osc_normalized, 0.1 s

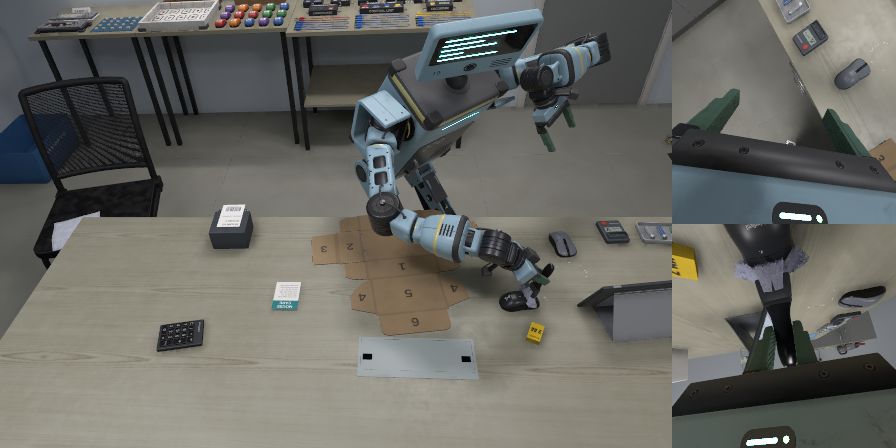R 693 -203 106, 34 65 -68, -89 46 0, 24. L 440 168 277, 41 30 -86, 16 -95 -26, 110. Base. Camera 1173 -1159 1169, -63 41 -66, 59 81 -6

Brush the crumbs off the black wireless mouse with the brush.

[-0.020, -0.040, -0.008, 0.000, 0.000, 0.000, 0.99, 0.000, 0.000, 0.000, 0.000, 0.000, 0.000, -1.00, 0.000, 0.000, 0.000]
